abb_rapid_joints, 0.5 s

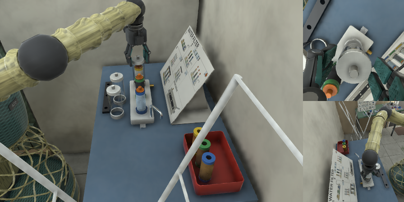R joints 116 2 79 80 -62 -85 -44, 701 251 180, 0 1 -100, 88 48 0, 70. Torso joints 442. Camera 870 -713 721, -9 77 -63, 100 9 -3
MoveAbsJ [116.3,2.1,78.7,80.2,-62.0,-84.7,-44.5], vmax, fine, tool0;
g_MoveTo 70.5;
Set_torso [441.8];

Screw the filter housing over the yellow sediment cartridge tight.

MoveAbsJ [112.2,2.7,84.1,80.2,-67.0,-88.9,-86.6], vmax, fine, tool0;
